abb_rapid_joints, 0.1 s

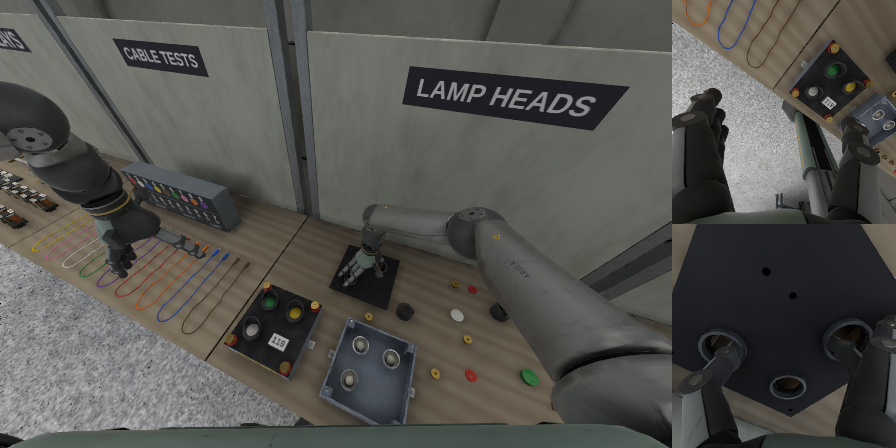R joints 75 10 -117 52 -58 5 26, 604 -123 30, 0 0 -100, -37 93 0, 86, tips 0 -53 145, 23 99 132, 0 51 147, -23 102 130. L joints 149 63 -142 121 -81 22 -122, 425 381 390, -1 0 -100, 17 -98 0, 126, tips 0 76 145, 23 -74 147, 0 -74 147, -23 -74 147. Torso joints 924. Base. Camera 136 1 801, 69 -1 -73, -1 -100 0
T_ROB_R: MoveAbsJ [75.2,9.6,-116.5,52.1,-58.1,5.2,26.1], vmax, fine, tool0;
T_ROB_R: g_MoveTo 86.0;
T_ROB_R: Set_thumb [0.0,-53.1,145.0];
T_ROB_R: Set_index [23.0,99.0,132.4];
T_ROB_R: Set_middle [0.0,50.6,146.6];
T_ROB_R: Set_ring [-23.0,101.5,130.2];
T_ROB_L: MoveAbsJ [149.1,63.1,-142.1,120.8,-81.1,21.7,-122.0], vmax, fine, tool0;
T_ROB_L: g_MoveTo 126.1;
T_ROB_L: Set_thumb [0.0,75.7,144.9];
T_ROB_L: Set_index [23.0,-74.0,146.6];
T_ROB_L: Set_middle [0.0,-74.0,146.6];
T_ROB_L: Set_ring [-23.0,-74.0,146.6];
Set_torso [924.4];
Set_base [0.0,0.0,0.0];

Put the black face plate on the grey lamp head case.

T_ROB_R: MoveAbsJ [77.0,10.8,-116.5,55.3,-58.9,5.1,27.6], vmax, fine, tool0;
T_ROB_R: g_MoveTo 68.5;
T_ROB_R: Set_thumb [0.0,-7.8,135.5];
T_ROB_R: Set_index [23.0,93.4,137.0];
T_ROB_R: Set_middle [0.0,-13.9,123.6];
T_ROB_R: Set_ring [-23.0,93.8,135.9];
T_ROB_L: MoveAbsJ [149.2,63.2,-142.1,121.0,-81.1,21.6,-121.9], vmax, fine, tool0;
Set_torso [925.2];
